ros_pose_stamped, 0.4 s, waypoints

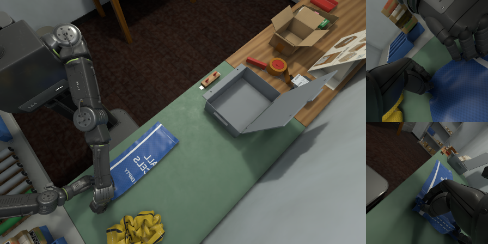R 420 -153 26, 0 8 -100, -1 100 8, 2, tips 14 33 103, 18 48 105, 3 46 105, -11 43 102, -24 44 92. L 541 -154 27, 0 7 -100, 0 100 7, 0, tips 14 -33 104, 17 -46 105, 3 -46 105, -10 -40 102, -24 -42 92. Base. Camera 755 181 951, -26 23 -94, 67 74 -1
right_pose: {position: {x: 0.4201, y: -0.1530, z: 0.0263}, orientation: {x: 0.003, y: -0.999, z: -0.039, w: 0.002}}
right_gripper: {position: 0.0015}
right_thumb: {thumb_x: 0.0138, thumb_y: 0.0326, thumb_z: 0.1034}
right_index: {index_x: 0.0181, index_y: 0.0475, index_z: 0.1054}
right_middle: {middle_x: 0.0030, middle_y: 0.0460, middle_z: 0.1045}
right_ring: {ring_x: -0.0110, ring_y: 0.0433, ring_z: 0.1024}
right_little: {little_x: -0.0237, little_y: 0.0441, little_z: 0.0916}
left_pose: {position: {x: 0.5410, y: -0.1540, z: 0.0265}, orientation: {x: 0.000, y: 0.999, z: 0.035, w: 0.002}}
left_gripper: {position: 0.0005}
left_thumb: {thumb_x: 0.0140, thumb_y: -0.0329, thumb_z: 0.1037}
left_index: {index_x: 0.0174, index_y: -0.0461, index_z: 0.1053}
left_middle: {middle_x: 0.0029, middle_y: -0.0459, middle_z: 0.1049}
left_ring: {ring_x: -0.0103, ring_y: -0.0398, ring_z: 0.1019}
left_little: {little_x: -0.0236, little_y: -0.0418, little_z: 0.0917}
base: {forward: 0.0000, left: 0.0000, turn_left: 0.000}

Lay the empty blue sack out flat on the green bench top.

right_pose: {position: {x: 0.4198, y: -0.1513, z: 0.0277}, orientation: {x: 0.003, y: -0.999, z: -0.039, w: 0.002}}
right_gripper: {position: 0.0000}
right_thumb: {thumb_x: 0.0134, thumb_y: 0.0398, thumb_z: 0.1010}
right_index: {index_x: 0.0176, index_y: 0.0416, index_z: 0.1033}
right_middle: {middle_x: 0.0031, middle_y: 0.0450, middle_z: 0.1041}
right_ring: {ring_x: -0.0106, ring_y: 0.0416, ring_z: 0.1017}
right_little: {little_x: -0.0236, little_y: 0.0440, little_z: 0.0917}
left_pose: {position: {x: 0.5413, y: -0.1532, z: 0.0269}, orientation: {x: 0.001, y: 0.999, z: 0.036, w: 0.002}}
left_gripper: {position: 0.0000}
left_thumb: {thumb_x: 0.0141, thumb_y: -0.0404, thumb_z: 0.1013}
left_index: {index_x: 0.0175, index_y: -0.0409, index_z: 0.1039}
left_middle: {middle_x: 0.0032, middle_y: -0.0434, middle_z: 0.1038}
left_little: {little_x: -0.0234, little_y: -0.0436, little_z: 0.0917}
base: {forward: 0.0000, left: -0.0001, turn_left: 0.000}
